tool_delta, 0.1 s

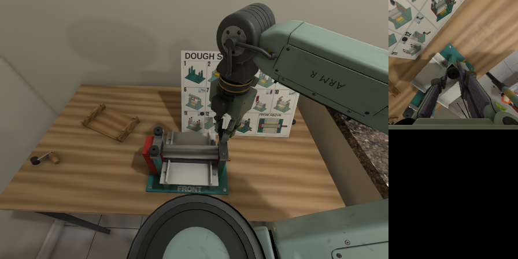R 80 359 278, 0 100 0, 67 0 -74, 23. Base. Head 2 52. Camera 1340, 0 79 62, 100 0 0

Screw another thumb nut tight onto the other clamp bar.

R499499500500500501512 B500500500
